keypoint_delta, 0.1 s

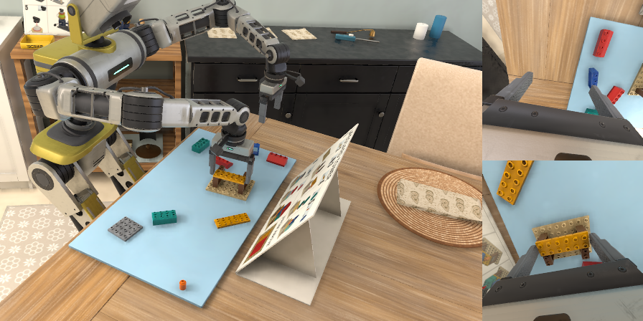R 30 769 1008, 0 100 0, -95 0 30, 100. L 156 706 1289, 0 100 0, -48 0 -88, 110. Base. Camera 835, 5 58 81, 100 -8 0

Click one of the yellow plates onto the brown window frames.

R500499500510501497490501503 L500500500 B500500500
